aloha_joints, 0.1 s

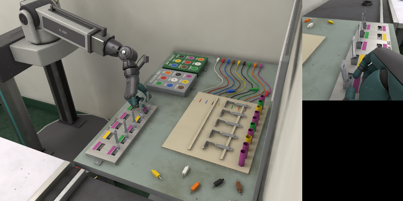R joints 5 76 47 -41 -50 123, 685 -142 830, 60 6 -80, -6 -99 -12, 4, tips 17 31 104, 18 65 105, 6 35 86, -10 34 82, -18 32 71. Torso joints 618. Base. Camera 1173 -955 1517, -41 71 -57, 89 45 -7
[0.085, 1.333, 0.047, -0.720, -0.873, 2.146, 0.05, 0.017, 0.031, 0.104, 0.018, 0.065, 0.105, 0.006, 0.035, 0.086, -0.010, 0.034, 0.082, -0.018, 0.032, 0.071, 0.618, 0.000, 0.000, 0.000]

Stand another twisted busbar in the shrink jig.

[0.087, 1.344, 0.040, -0.713, -0.878, 2.135, 0.04, 0.017, 0.031, 0.104, 0.017, 0.065, 0.104, 0.006, 0.036, 0.087, -0.009, 0.032, 0.079, -0.017, 0.032, 0.071, 0.618, 0.000, 0.000, 0.000]
